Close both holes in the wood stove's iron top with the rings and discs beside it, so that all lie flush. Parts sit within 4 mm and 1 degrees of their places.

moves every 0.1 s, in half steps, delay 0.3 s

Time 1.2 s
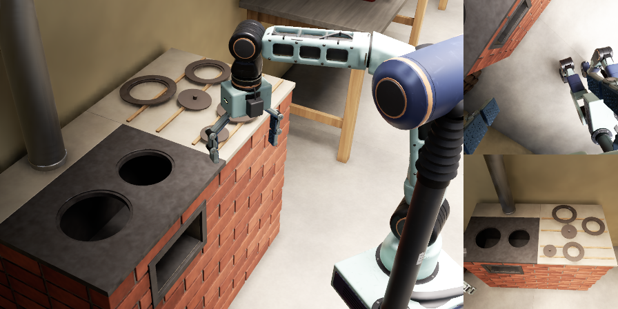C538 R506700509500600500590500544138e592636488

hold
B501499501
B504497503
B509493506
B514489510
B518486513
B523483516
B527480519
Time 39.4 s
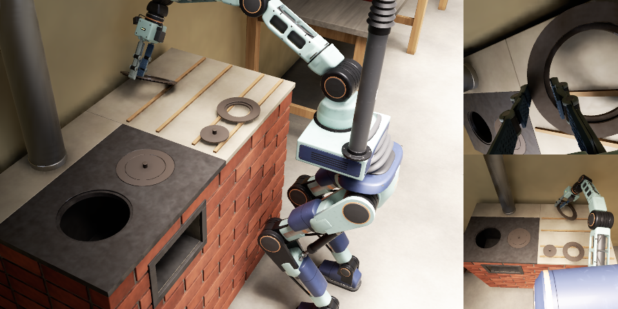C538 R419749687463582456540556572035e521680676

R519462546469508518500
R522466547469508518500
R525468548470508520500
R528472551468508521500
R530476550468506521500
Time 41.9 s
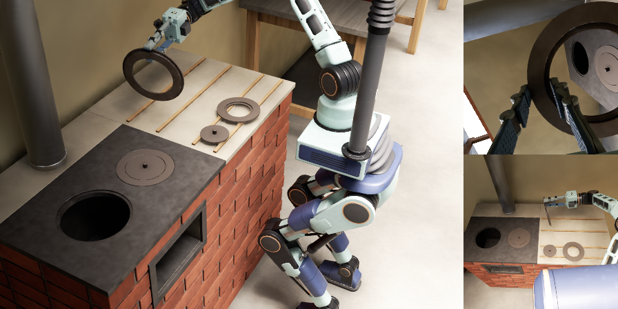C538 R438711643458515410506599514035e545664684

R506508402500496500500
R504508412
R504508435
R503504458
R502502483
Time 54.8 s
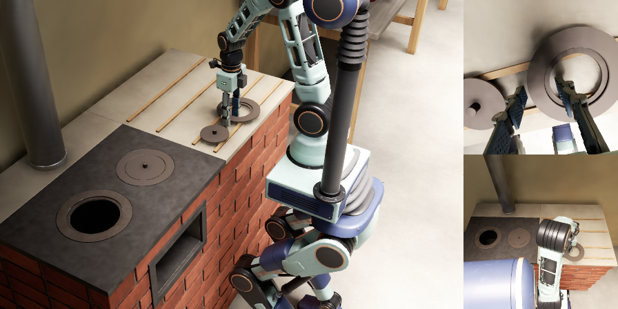C538 R500773652501600501548499587051e534639601

R500500500500500500460
R500500500500500500460
R500500500500500500460
R500500500500500500464
hold
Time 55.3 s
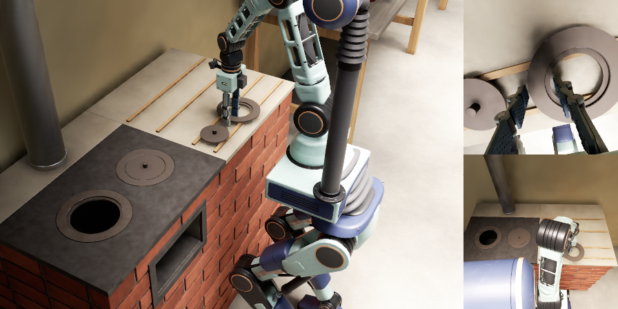C538 R500773652501600501548499588036e534639601

hold
hold
R503494501493502504500
R504486503486502507500
R503478505479502511500
R504474507475502513500
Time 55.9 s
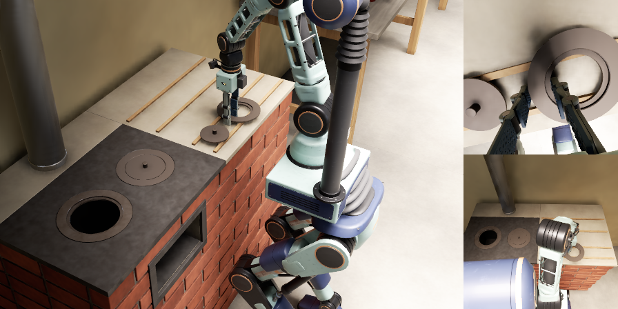C538 R500772652500600500548500588035e534639601

R505468509471500517500
R506464512467500519500
R508464516467500519500
R509466518469502518500
R511466521469502518500
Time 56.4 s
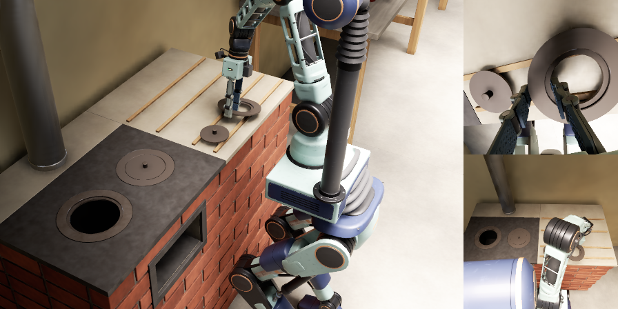C538 R501765654487596475546529584035e536641609

R512466523469500518500
R513468525471500517500
R514468527469500518500
R515470528469500518500
R516472530469500518500
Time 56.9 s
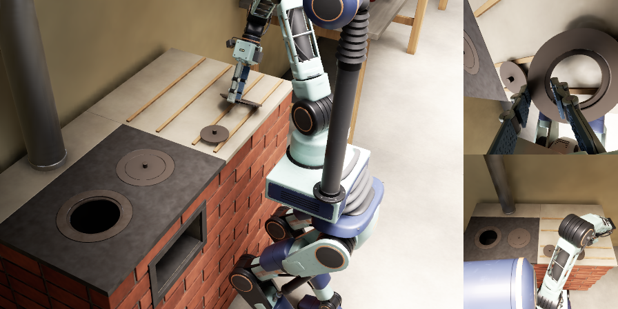C538 R504756659471580448539560570035e535648625

R517476529468500517500
R518478531468500517500
R518480534469500518500
R519482533469500518500e537562567
R517484529473502514500e549554556
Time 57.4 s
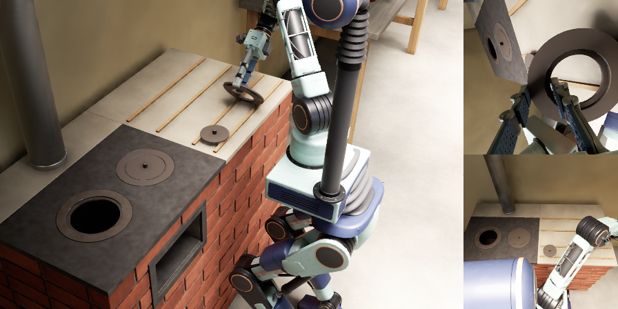C538 R509749667460555427527584548035e537661645

R516484526475502513500e576548551
R505470513481500512500e594528533
R485442485490500507500e570482495
R462430452499500503500e521444462
R443444428502498499500
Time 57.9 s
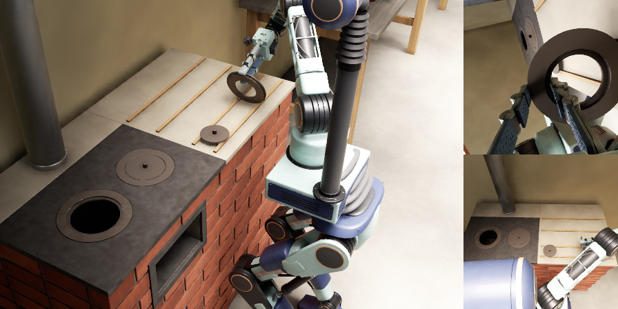C538 R512745675454529416514596525035e553676660

R436462420500496500500
R433474420
R433480418500496500500
R432484416
R432488416
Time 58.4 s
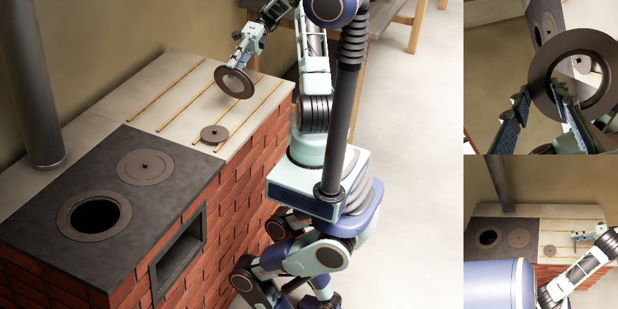C538 R498732657455528415513596525035e553661648

R434490417500498500500
R432492416500496500500
R432494416
R431496414502498499500
R432496416
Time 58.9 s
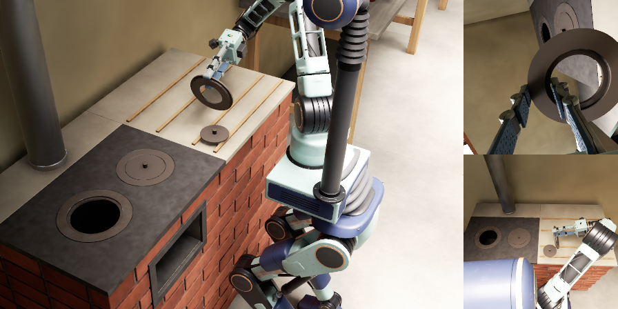C538 R480729635457528414512596525035e546653638

R430498417500498500500
R433500418
R432500416
R432500416
R431500419502498499500
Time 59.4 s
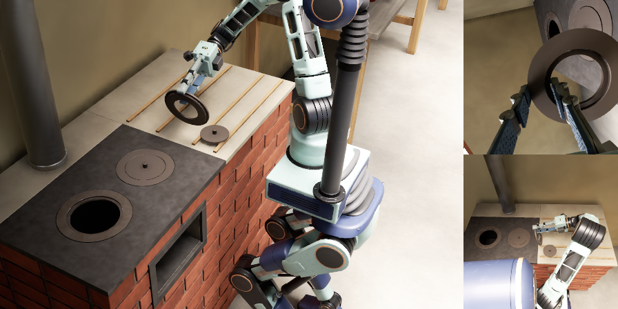C538 R461729612459528413512596525035e539649630

R431502419
R432504416
R432506416
R433506418500500500500
R431506419
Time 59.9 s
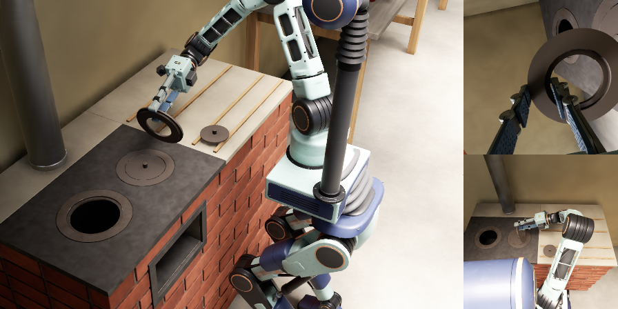C538 R442730589460528413512596526035e530649625

R430508417
R431508419500500500500
R434508421
R441510429
R449510441
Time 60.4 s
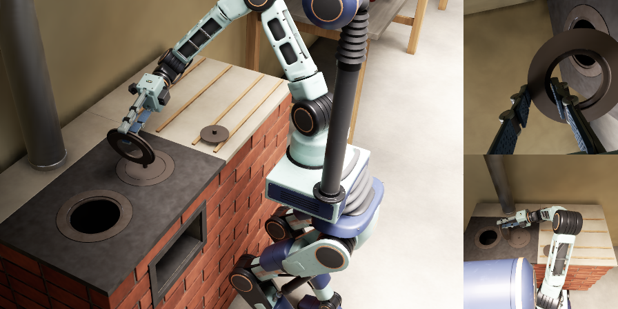C538 R424732566461528412512596526035e517654623

R462508457
R476504472
R489500488
R497498499501500502500
hold
